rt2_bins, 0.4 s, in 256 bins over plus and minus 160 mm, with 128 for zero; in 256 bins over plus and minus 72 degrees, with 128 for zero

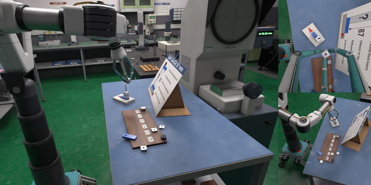R 510 112 168, 26 16 -95, 85 -50 15, 24, tips 0 -17 199, 15 9 199, -17 10 199. Base. Camera 422 -883 498, 14 91 -38, 99 -17 -3

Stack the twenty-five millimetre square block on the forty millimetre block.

0 126 143 128 127 130 132 241 128 128 128 128 128 128 128 128 128 128 128 128
